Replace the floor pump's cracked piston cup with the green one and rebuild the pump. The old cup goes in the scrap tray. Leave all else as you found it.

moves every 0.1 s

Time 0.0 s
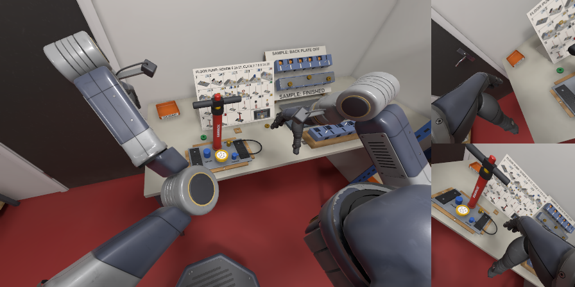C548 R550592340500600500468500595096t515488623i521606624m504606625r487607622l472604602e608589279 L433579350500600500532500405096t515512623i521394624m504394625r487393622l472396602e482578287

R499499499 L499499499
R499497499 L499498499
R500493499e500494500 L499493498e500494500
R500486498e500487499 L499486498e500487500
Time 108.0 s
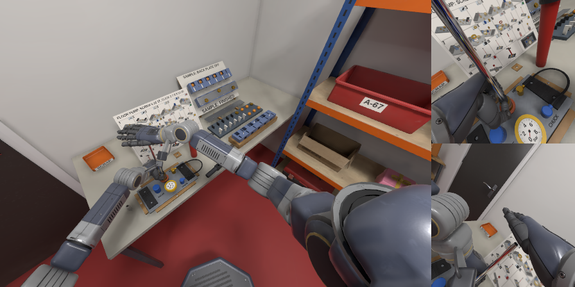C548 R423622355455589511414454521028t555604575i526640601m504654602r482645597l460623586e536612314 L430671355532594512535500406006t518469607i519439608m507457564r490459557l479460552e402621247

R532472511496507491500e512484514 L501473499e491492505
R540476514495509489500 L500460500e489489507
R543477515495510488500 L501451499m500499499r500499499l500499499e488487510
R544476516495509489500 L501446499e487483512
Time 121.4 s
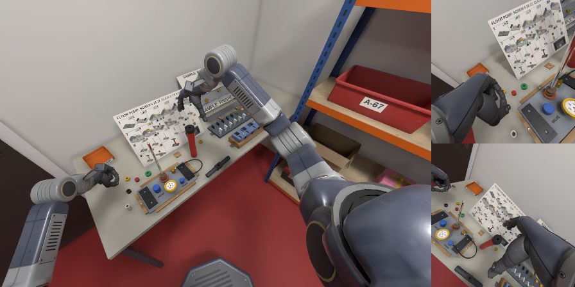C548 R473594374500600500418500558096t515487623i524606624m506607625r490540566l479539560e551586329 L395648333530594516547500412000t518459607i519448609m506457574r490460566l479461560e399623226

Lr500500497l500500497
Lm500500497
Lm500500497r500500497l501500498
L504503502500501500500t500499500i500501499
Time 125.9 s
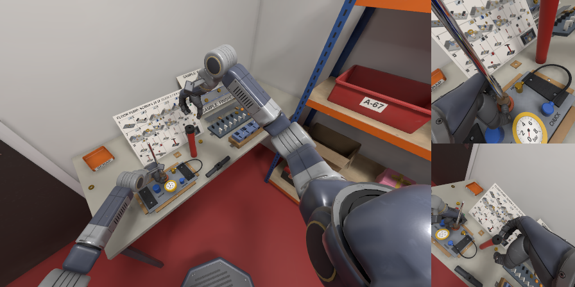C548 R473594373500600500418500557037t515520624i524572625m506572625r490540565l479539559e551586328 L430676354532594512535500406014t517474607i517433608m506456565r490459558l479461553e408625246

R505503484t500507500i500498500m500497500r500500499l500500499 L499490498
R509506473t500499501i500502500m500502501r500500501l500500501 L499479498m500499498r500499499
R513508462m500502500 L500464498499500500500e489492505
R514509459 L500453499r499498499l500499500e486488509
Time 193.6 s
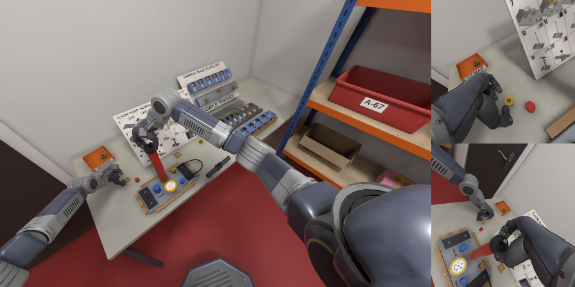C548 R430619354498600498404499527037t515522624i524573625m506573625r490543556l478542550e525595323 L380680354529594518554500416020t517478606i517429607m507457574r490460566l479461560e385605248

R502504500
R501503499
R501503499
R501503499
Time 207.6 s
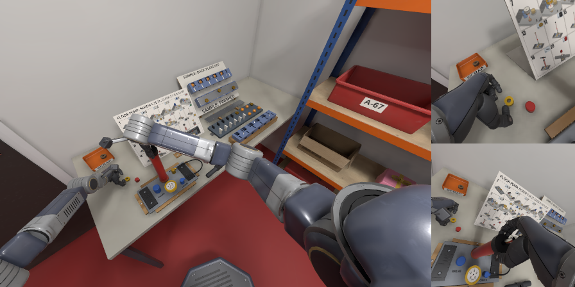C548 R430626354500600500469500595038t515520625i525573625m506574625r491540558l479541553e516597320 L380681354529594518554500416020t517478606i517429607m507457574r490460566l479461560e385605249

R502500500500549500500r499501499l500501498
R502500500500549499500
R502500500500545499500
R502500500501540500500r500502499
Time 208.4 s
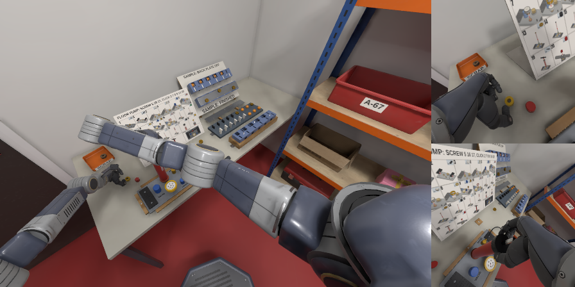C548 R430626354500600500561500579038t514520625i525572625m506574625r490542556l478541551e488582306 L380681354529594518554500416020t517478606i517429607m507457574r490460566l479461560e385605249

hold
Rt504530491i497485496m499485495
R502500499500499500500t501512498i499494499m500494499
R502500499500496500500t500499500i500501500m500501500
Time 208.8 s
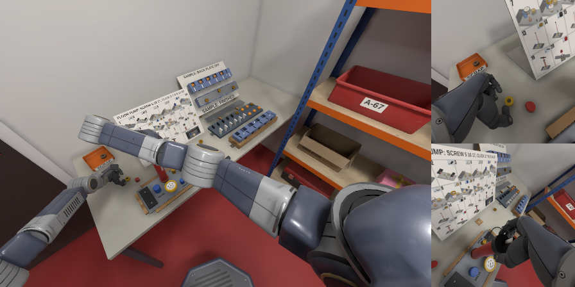C548 R430626354500600500560500580040t515519625i525573625m506574626r490542556l478541551e488582306 L380681354529594518554500416020t517478606i517429607m507457574r490460566l479461560e385605249

R502500499500491500500t500498500i501502500m501502500e509504508
R502500499500478500500t500497500i500503500m500503500
R502500499500465500500t500497500i500504500m500504500
R502500499500457500500t500495500i499505500m500505500r500498503l501498502
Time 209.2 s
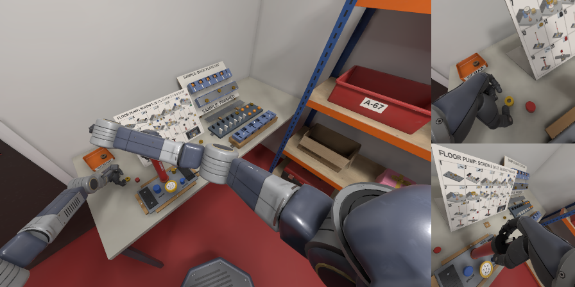C548 R430627354500600500525500597047t515515625i525577625m506578626r490542556l478541551e498589312 L380681354529594518554500416020t517478606i517429607m507457574r490460566l479461560e385605249

R501499499500453500500t500497500i499503500m500502500r500498506l500498505
R501499499499452500500t500499500i499501500r500500505l501498505e542514517
R501499499499452500500t500502500r500500503l500499503
R501499499500452501500r500500502l500500502
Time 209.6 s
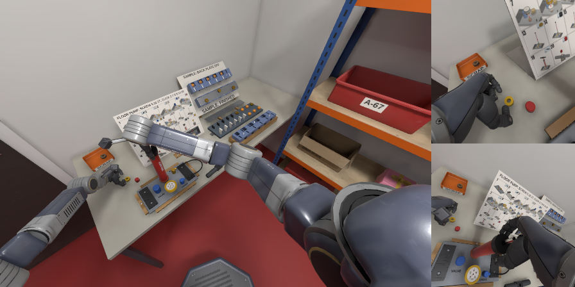C548 R430627354501600500454501589050t515514625i524579625m506579626r490541562l479539556e516596320 L380681354529594518554500416020t517478606i517429607m507457574r490460566l479461560e385605249

R501499499500451501500r500500502l500500502
R501498499499452501500r500500502
R501498499499453501500r500500502l500500502
R501499500500454501500r500500502
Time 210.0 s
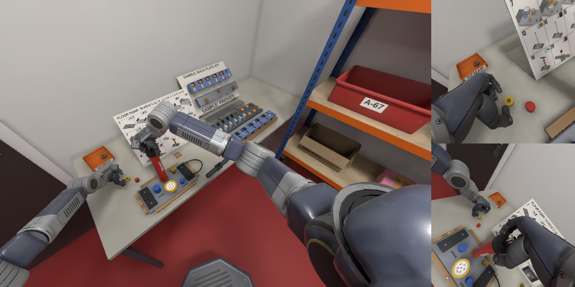C548 R430626353501600500406501535050t515515625i524579625m506579626r490541564l478539558e525598322 L379681354529594518554500416020t517478606i517429607m507457574r490460566l479461560e385605249

R501499500500454500500l500500502
R501498500499454500500r500500501
R501498499499455501500
R501499499500462501500
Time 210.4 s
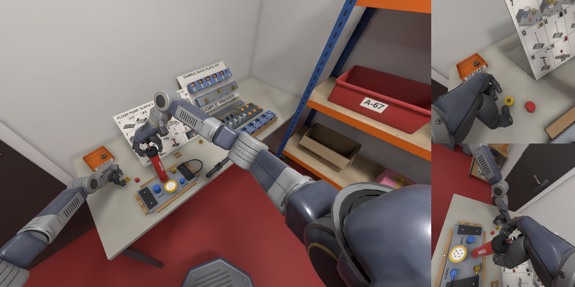C548 R430626353500600500405500469050t515515625i524579625m506579626r490541566l478539560e519591323 L379681354529594518554500416020t517478606i517429607m507457574r490460566l479461560e385605248

R501499499500480501500
R502499499500494500500
R503499499
hold
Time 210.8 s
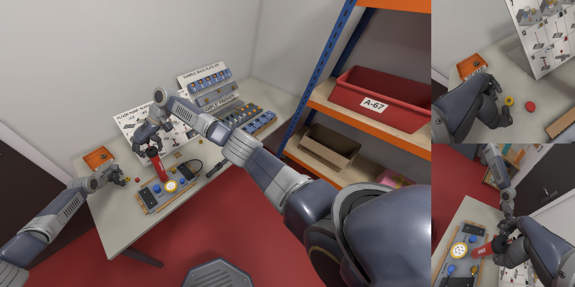C548 R430626353500600500409500459050t515515625i524579625m506579626r490541566l478539560e514587323 L380681354529594518554500416020t517478606i517429607m507457574r490460566l479461560e385605248

hold
Rt500503500i500497500m500497500
R501499499500501501500t500505500i500495500m500495500
R501499499i500495500m500494500
R502499499500502500500t500500499i500495500m500494500
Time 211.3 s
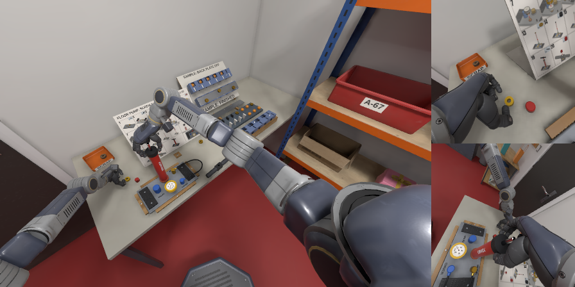C548 R430626353500600500409500460043t515517625i524575625m506575626r490541566l478539560e515587323 L380681354529594518554500416020t517478606i517429607m507457574r490460566l479461560e385605248

R501500499500505500500t500501500i500499500m500499500e505500502
R501500499500511500500t501514498i499494499m500494498r500500499l501500499
R502499499500526500500t503529493i498489497m500489495r500500497l501500497
R502500499500540500500t504538488i498483496m499483494
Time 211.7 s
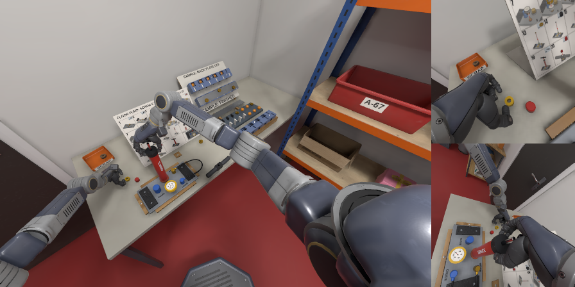C548 R430626354501600500401501488040t514519624i524574625m506573625r490541564l479539558e520590324 L380680354529594518554500416020t517478606i517429607m507457574r490460566l479461560e385604248

R502499499500546500500m499484494r500500497l501500497
R501499498500547500500i498481495m499482494r500500497l501500497
R500499498500547501500
R500499499500548501500r500500497l500500498
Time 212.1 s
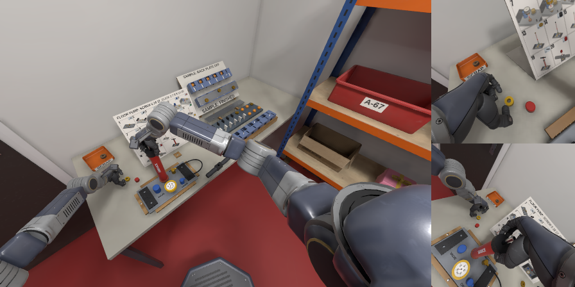C548 R430626353500600500412500548039t514520624i524574625m506573625r490540561l479539555e526597323 L379680354529594518554500416020t517478606i517429607m507457574r490460566l479461560e385604248

R501499499500548500500t505535488r500500497l500500498
R501499499500548499500e472493494
R500499499500549499500r499501498l500501498
R501499500500549500500
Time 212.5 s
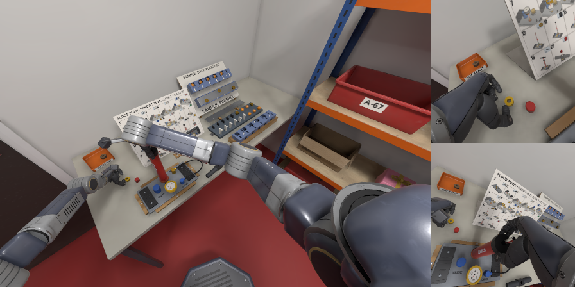C548 R430627354500600500475500597039t514519624i523573625m506573625r490541558l479540553e515596320 L379681354529594518554500416020t517478606i517429607m507457574r490460566l479461560e385605249

R501499500500549500500
R501499499500548499500r500501499l500501499e453478483
R501499499500544499500
R501499500500540499500
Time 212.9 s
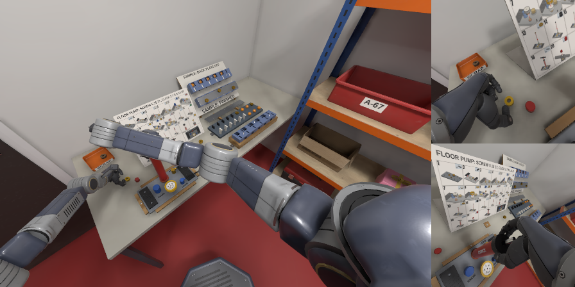C548 R430627354499600500535500594039t514519624i523573625m506573625r490542557l478541552e497588313 L380681354529594518554500416020t517478606i517429607m507457574r490460566l479461560e385605249

R502499499500533500500r500501499l500501499
R502499498500518500500
hold
hold
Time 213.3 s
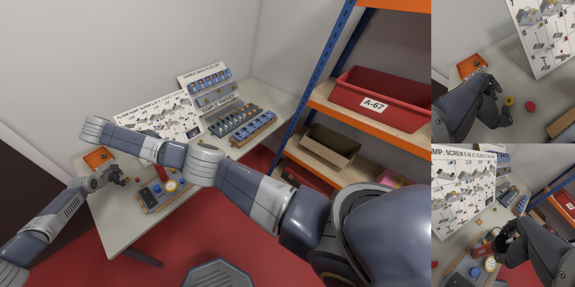C548 R430627354499600501561500579039t513519624i523573625m506573625r490543556l478542551e489582307 L380681354529594518554500416020t517478606i517429607m507457574r490460566l479461560e385605249

hold
Rt504524494i499488497m500489496
R501499499499499500500t501506499i500497499m500497499
R501499499499496500500t500499500i500501500m500501500
R502499499499492500500t500498500i500502500m500502500
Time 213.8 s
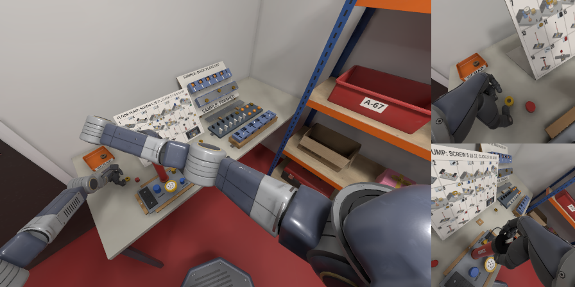C548 R430627354499600500558500582043t513517624i523574625m505574625r490543556l478542551e489583308 L380681354529594518554500416020t517478606i517429607m507457574r490460566l479461560e385605249

R501499499500478499500t500497500i500503500m500503500
R501500499500465499500t500495500i500505500m500505500r500500501l500500501e534521520
R503500498499457500500t501497500i500504500m500505500r500500503l500499504
R503499498499453500500t501499500i500502500m501502500r500499503l500499503
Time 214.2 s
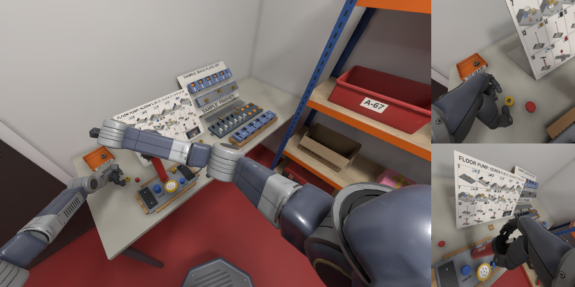C548 R430627354500600500516500599051t513513624i524579625m505579625r490542557l478541552e503591315 L380681354529594518554500416020t517478606i517429607m507457574r490460566l479461560e385605249

R502499498500452500500r500498507l501498505e543516516
R500499498500452500500t501502500l500500503
R500499498499451500500r500500504l500500503
R501499499499451501500r500500502l500500502e531505508
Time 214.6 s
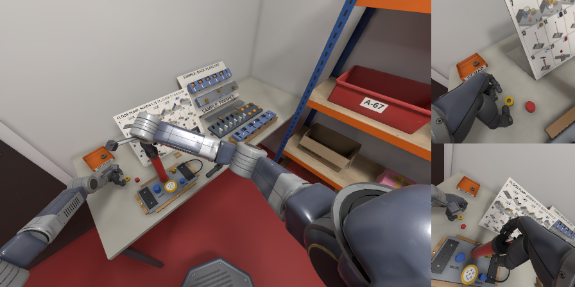C548 R430627353501600500438501578050t515515624i524579625m506579625r490541564l478540557e519597321 L380681354529594518554500416020t517478606i517429607m507457574r490460566l479461560e385605249

R501499500500452501500r500500502
R501499500500453501500
R501498500499454501500l501500501
R501498499499454501500
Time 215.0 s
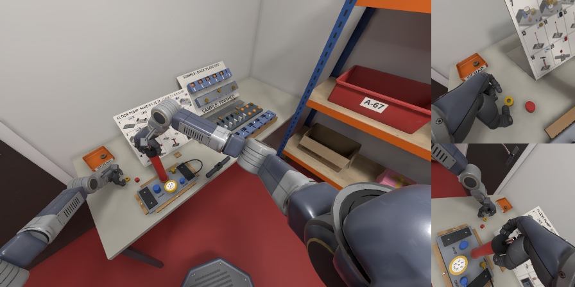C548 R430627354501600501402500519050t515515624i524579625m506579625r490541566l478540558e526596323 L379681354529594518554500416020t517478606i517429607m507457574r490460566l479461560e385605249

R501499499499454500500
R501499499500455500500l500499501
R501498499500463501500
R501498498500480501500
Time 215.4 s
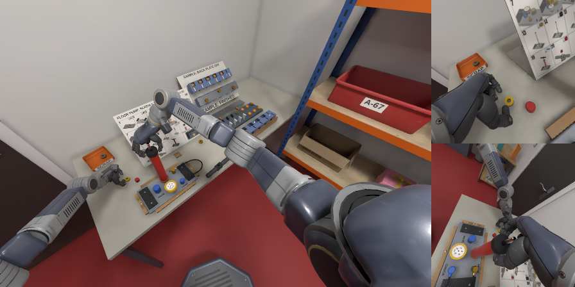C548 R430627353500600500407500464050t515515624i524579625m506579625r490541566l479539559e516588324 L380681354529594518554500416020t517478606i517429607m507457574r490460566l479461560e385605248

R501498498500494501500
R502499499
R502499499500500500500
hold
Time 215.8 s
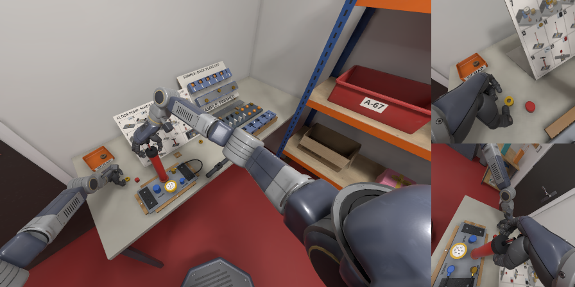C548 R430626353500600500409500459050t515515624i524579625m506579625r490541566l478539560e515587324 L379681354529594518554500416020t517478606i517429607m507457574r490460566l479461560e385605248

hold
Rt500505500i500495500m500495500
R502499500500501500500
Rt501500500m500495500
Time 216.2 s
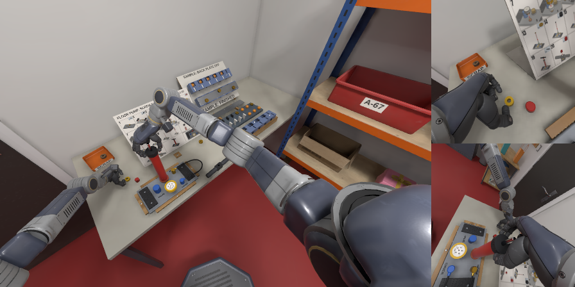C548 R430626353500600500408500460044t515517624i524575625m506575625r490541566l478539560e515587324 L380681354529594518554500416020t517478606i517429607m507457574r490460566l479461560e385605248

R501499499500502500500t500499500i500496500m500495500
R501500499501505500500t500501500i500501500m500499500
R502500499501511500500t501516497i500495499m500495498r500500499l501500499
R503500499500525500500t502529493i499489498m499490496r500500497l501500497e521513502
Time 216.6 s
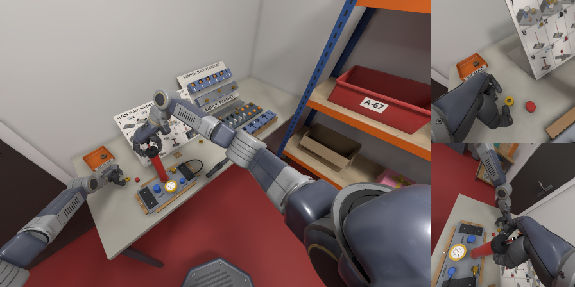C548 R430627354500600501405500468042t514517624i524574625m506574625r490541566l479539559e517589324 L380681354529594518554500416020t517478606i517429607m507457574r490460566l479461560e385605248

R502500499500540500500t504537488i498484496m499484494
R501499499500546500500t504534490r500500497l501500497
R501499499500547501500t504535489i498482495m500482494r500500497l501500497
R500499499500547501500t504534489
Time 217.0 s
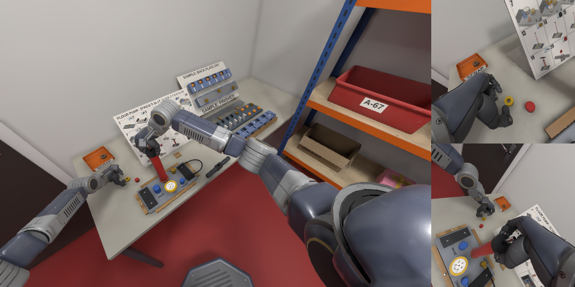C548 R430627354500600501405500531039t514520624i524573625m506573625r490540562l479539556e526596323 L379681354529594518554500416020t517478606i517429607m507457574r490460566l479461560e385605249

R500499499500548500500i498482496r500500497l500500498
R501499499500548500500r500500497l500500498e480498496
R501499499500549500500
R500499499500549500500
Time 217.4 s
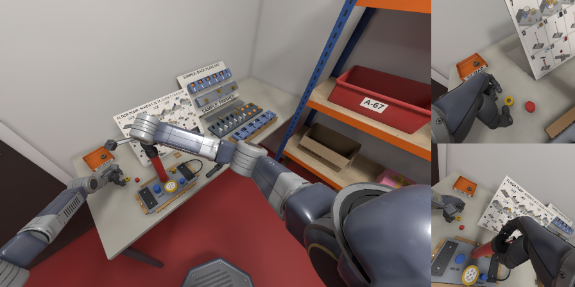C548 R430627354500600500458500591039t514520624i524573625m506573625r491540558l479539553e519596321 L379681354529594518554500416020t517478606i517429607m507457574r490460566l479461560e385605249

R501499499500547500500t505535489r499501498l500501499e461487490
R501499499500536500500
R501499499500524499500
R501499499500518499500t507535488m499483494r500501499l500501499
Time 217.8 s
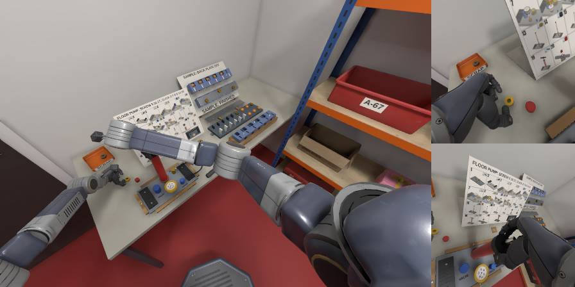C548 R430627354500600500505500600039t513520624i524573625m506573625r490541557l479540552e507592317 L380681354529594518554500416020t517478606i517429607m507457574r490460566l479461560e385605249

R501499499500517500500
R501499499500516500500
R501499499500517499500r500502499l500501499
R501499500500523499500
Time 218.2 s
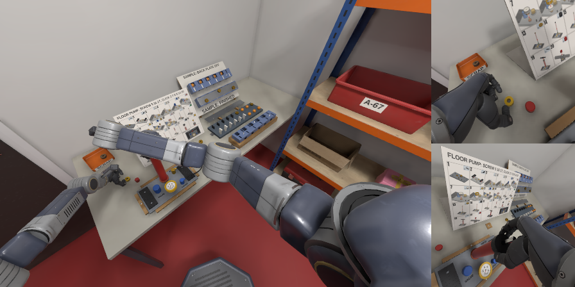C548 R430627354500600501526499596039t515520624i524573625m505573625r490542556l478541551e500589314 L380681354529594518554500416020t517478606i517429607m507457574r490460566l479461560e385605249

R501499500500530500500
R501499500500531500500
R502499499499519500500
hold
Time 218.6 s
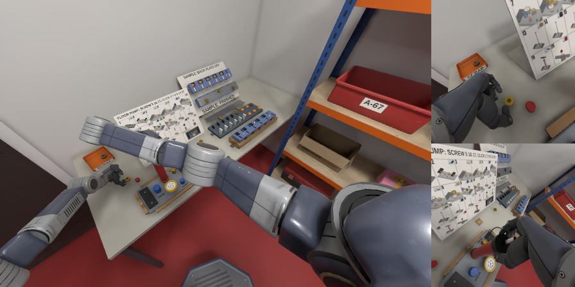C548 R430627354500600500561500579038t515520624i524573625m505573625r490543556l478542550e489582307 L380681354529594518554500416020t517478606i517429607m507457574r490460566l479461560e385605249

R502499499500501500500
hold
hold
Rt503525494i498487497m501488497
R501499499499499500500t501507499i500496499m500496499
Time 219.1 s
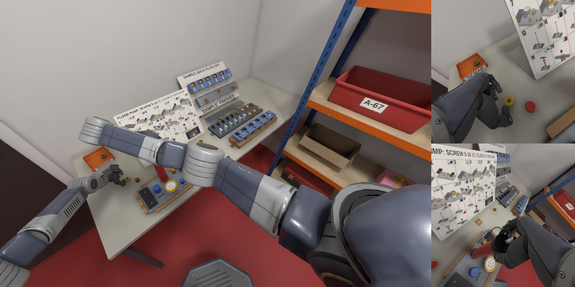C548 R430627354500600501561499579039t515519624i523573625m506573625r490543556l478542550e488582307 L380681354529594518554500416020t517478606i517429607m507457574r490460566l479461560e385605249

R501499499499496500500t500499500i500501500m500501500
R501500499499491500500t500498500i500502500m499502500
R501500499500478500500t500497500i500503500m500503500e522515516
R502500499500465500500t500496500i500504500m500504500
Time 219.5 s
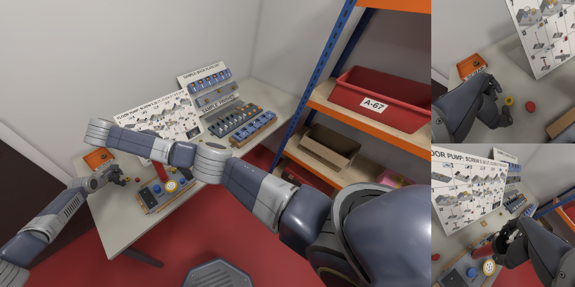C548 R430627354500600501540499592045t515516624i524576625m505576625r490543556l478542550e494585311 L380681354529594518554500416020t517478606i517429607m507457574r490460566l479461560e386605249

R503500499499457500500t500496500m501504500r500499502l500499501
R502499499499453500500t500498500m501502500r500498506l501498505e543518520
R501499498500452500500t501500500r500498504l500498504
R501499498500452500500r500498507l501499506
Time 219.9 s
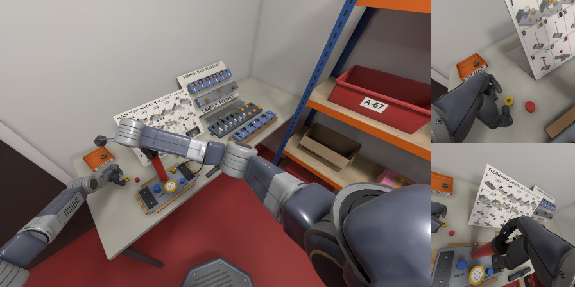C548 R430627354500600500471500596050t515514624i524579625m506579625r490541560l478540554e512594319 L380680354529594518554500416020t517478606i517429607m507457574r490460566l479461560e385605249

R501499498499451500500e536508510
R501499499499451500500t500501500r500500505l501500504
R501499499500452501500r500500502l500500502
R501499499499453501500
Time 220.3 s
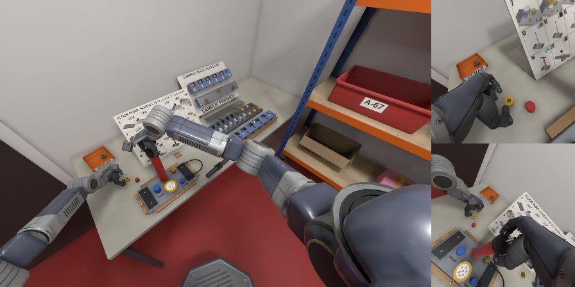C548 R430627353501600501414500551050t515515624i524579625m506579625r490540566l479539559e525597323 L379681354529594518554500416020t517478606i517429607m507457574r490460566l479461560e385605249

R502499500499454500500l500500501
R501498500499454501500
R501499499499454501500
R501499499500455501500
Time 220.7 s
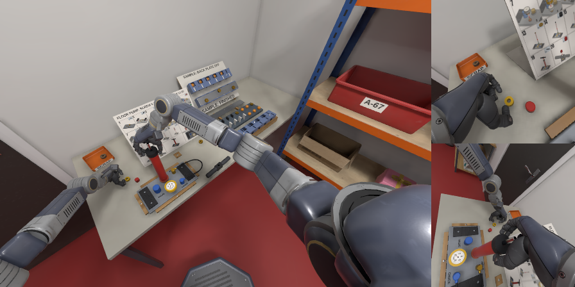C548 R430627353501600500401501484050t515515624i524579625m506579625r490540566l479539560e523592324 L379681354529594518554500416020t517478606i517429607m507457574r490460566l479461560e385605248

R501498499500463501500
R500498498500480501500
R501499498500494500500
hold
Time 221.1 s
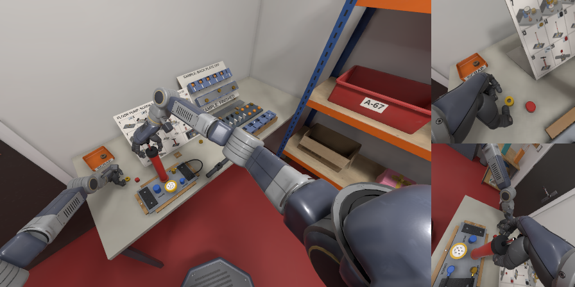C548 R430627353500600500409500459050t515514624i524579625m506579625r490540566l479539560e515587324 L380681354529594518554500416020t517478606i517429607m507457574r490460566l479461560e385605248

hold
R502499500t500505500i500495500m500495500
hold
R502499499500501500500t500505500i500495500m500495500
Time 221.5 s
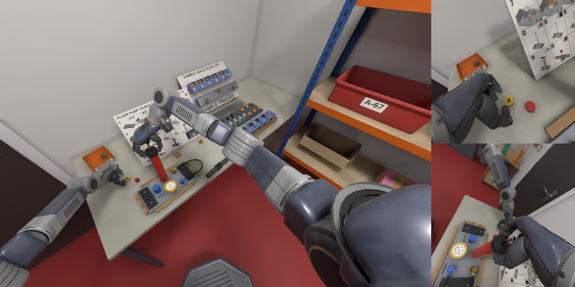C548 R430627353500600500409500459044t515517624i524575625m506575625r490540566l479539560e515586324 L380681354529594518554500416020t517478606i517429607m507457574r490460566l479461560e385605248

R502499499500502500500t500499500i500495500m500495500
R502499499501505500500t500501500i500499500m500499500
R502500499501511500500t501514498i499494499m500494498r500500499l500500499e511505502
R502500500500525500500t503529494i499489498m500489496r500500497l500500497
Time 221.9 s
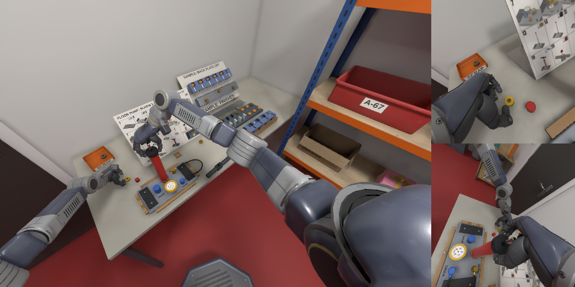C548 R430627353500600501405501467042t514517624i524574625m506574626r490540566l479539559e518588324 L380681354529594518554500416020t517478606i517429607m507457574r490460566l479461560e385605249

R502500500500538500500t504537489i498483496m500483494l501500497
R502500499500544501500r500500497
R501500499500546501500t504536488i498480495m499481494r500500497l501501498e510520493
R501500499500547500500l500500498
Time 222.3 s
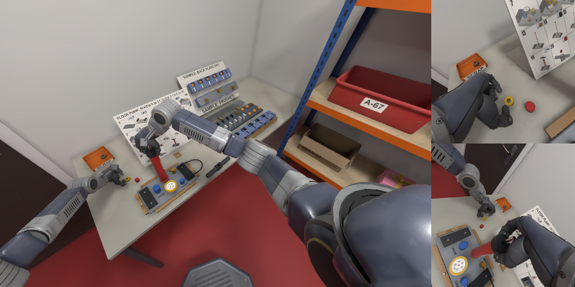C548 R430627354500600500407500537039t515520624i524573625m506573625r490540561l479540556e526596323 L379681354529594518554500416020t517478606i517429607m507457574r490460566l479461560e385605249

R501500499500548500500r500500497l500500498
R501500499500549500500m500481493r500500497l500500498
R501500499500549500500
R501500499500548500500r500501498l500501498
